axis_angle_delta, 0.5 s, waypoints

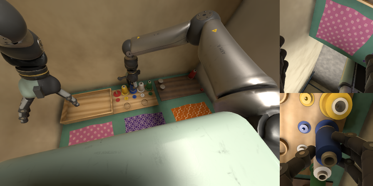R 530 -46 908, 3 2 -100, 96 28 3, 37, tips 0 -25 144, 23 17 145, 0 30 147, -23 18 145. L 314 289 1148, -31 29 -91, 25 -89 -37, 126, tips 0 76 145, 23 -74 147, 0 -74 147, -23 -74 147. Base. Head -12 60. Camera 118 -13 1491, 49 -10 -87, -21 -98 0

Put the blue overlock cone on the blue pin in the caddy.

right position: 0.0 0.0 -1.3; gripper: 2.2; thumb: 0.0 1.3 -0.4; index: 0.0 -0.2 -0.1; middle: 0.0 -1.9 -0.5; ring: 0.0 -0.2 0.0
left position: 0.0 0.0 0.0
